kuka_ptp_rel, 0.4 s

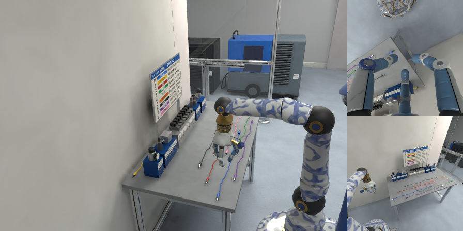R joints 19 -4 19 101 1 82 -38, 400 4 1210, 0 -1 -100, 79 62 -1, 33, tips 0 -24 146, 21 12 146, -21 12 146. Torso joints 571. Base. Camera 35 927 1928, 49 -75 -45, -85 -52 -7

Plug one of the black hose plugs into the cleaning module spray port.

PTP_REL {A1 -0.16, A2 0.07, A3 0.21, A4 -0.05, A5 -0.10, A6 0.00, A7 0.38}
GRIP(33.3)
SET_base({forward -18.8, left -77.2, turn_left 5.69})
